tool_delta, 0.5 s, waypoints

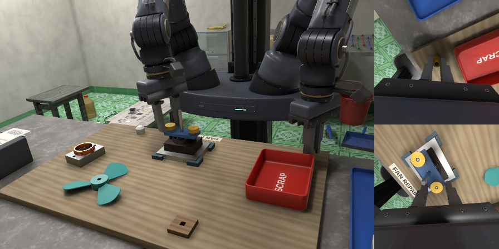R -70 291 688, 7 100 -4, -80 3 -60, 37. L 249 341 595, 0 100 0, -83 0 -56, 15. Base. Camera 386, -4 40 92, 100 9 0

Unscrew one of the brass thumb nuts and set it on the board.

R500500500500500500475 L500500500500500500511 B500500500
